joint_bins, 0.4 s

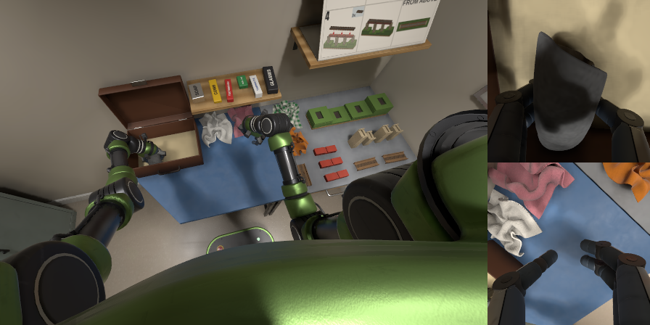R joints -3 -3 113 27 -68 135, 528 -152 193, 21 0 -98, -69 -70 -15, 29, tips 0 -24 146, 12 23 147, -12 23 146. L joints 17 31 40 39 -82 62, 615 308 26, 9 1 -100, 0 -100 -1, 25, tips 0 22 145, 12 -21 147, -12 -19 146. Torso joints 756. Base. Camera 92 -14 939, 40 -10 -91, -24 -97 0

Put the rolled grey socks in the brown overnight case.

128 128 128 128 128 128 60 128 128 128 128 128 128 128 128 128 134 135 116 128 127 121 52 128 128 128 128 128 128 128 128 129 128 128 128 128
